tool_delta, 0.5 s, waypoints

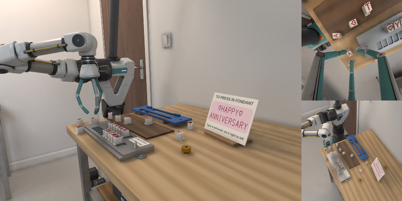R -263 205 901, 0 100 0, -42 0 -91, 38, tips 0 -26 200, 22 13 199, -22 13 200. Camera 268, -1 19 98, 100 4 0

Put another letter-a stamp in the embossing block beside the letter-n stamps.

R499499536500500500499t500500500i500500500m500500500
